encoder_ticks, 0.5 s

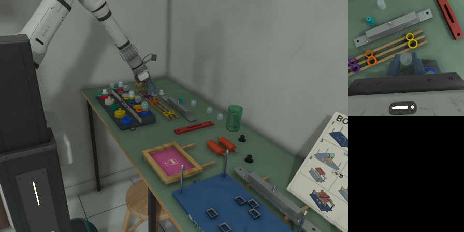R joints 72 35 110 -65 20 96, 182 -591 131, -17 -50 -85, -95 32 0, 26. Torso joints 527. Base. Camera -951 -23 631, 76 -46 -45, -50 -86 3
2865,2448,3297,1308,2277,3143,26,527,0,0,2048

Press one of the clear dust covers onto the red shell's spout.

2867,2447,3298,1308,2275,3142,20,527,35,0,2047
